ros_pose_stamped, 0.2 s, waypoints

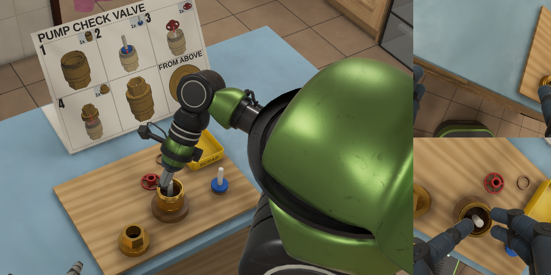R 580 -87 141, 34 -8 -94, 44 -87 24, 18, tips 0 -18 145, 12 17 146, -12 17 146. L 534 256 100, 53 -27 -81, 6 -93 35, 126, tips 0 75 145, 12 -74 147, -12 -74 147. Camera -38 517 1128, 46 -53 -71, -73 -68 4
right_pose: {position: {x: 0.5802, y: -0.0867, z: 0.1406}, orientation: {x: 0.954, y: 0.242, z: 0.157, w: 0.084}}
right_gripper: {position: 0.0181}
right_thumb: {thumb_x: 0.0000, thumb_y: -0.0182, thumb_z: 0.1451}
right_index: {index_x: 0.0115, index_y: 0.0174, index_z: 0.1463}
right_middle: {middle_x: -0.0115, middle_y: 0.0166, middle_z: 0.1464}
left_pose: {position: {x: 0.5336, y: 0.2559, z: 0.1004}, orientation: {x: 0.947, y: 0.077, z: 0.264, w: 0.163}}
left_gripper: {position: 0.1261}
left_thumb: {thumb_x: 0.0000, thumb_y: 0.0752, thumb_z: 0.1454}
left_index: {index_x: 0.0115, index_y: -0.0741, index_z: 0.1465}
left_middle: {middle_x: -0.0115, middle_y: -0.0741, middle_z: 0.1465}

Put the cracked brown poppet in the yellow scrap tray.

right_pose: {position: {x: 0.5808, y: -0.0871, z: 0.1396}, orientation: {x: 0.954, y: 0.243, z: 0.157, w: 0.084}}
right_gripper: {position: 0.0180}
right_thumb: {thumb_x: 0.0000, thumb_y: -0.0174, thumb_z: 0.1449}
right_index: {index_x: 0.0115, index_y: 0.0175, index_z: 0.1463}
right_middle: {middle_x: -0.0115, middle_y: 0.0166, middle_z: 0.1467}
left_pose: {position: {x: 0.5338, y: 0.2558, z: 0.1003}, orientation: {x: 0.947, y: 0.077, z: 0.264, w: 0.163}}
